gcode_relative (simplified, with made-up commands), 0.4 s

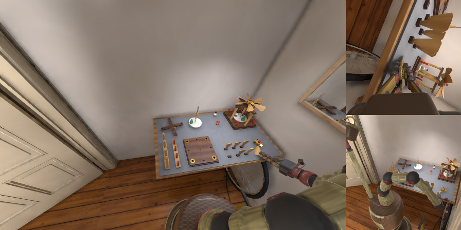R 432 -440 42, 80 34 -50, 31 49 82, 2. Base. Camera 54 186 829, 69 2 -72, 2 -100 0

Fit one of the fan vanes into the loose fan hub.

G91 G1 X1.9 Y-0.6 Z-0.4 A0.0 B-0.2 C0.0 S0.4
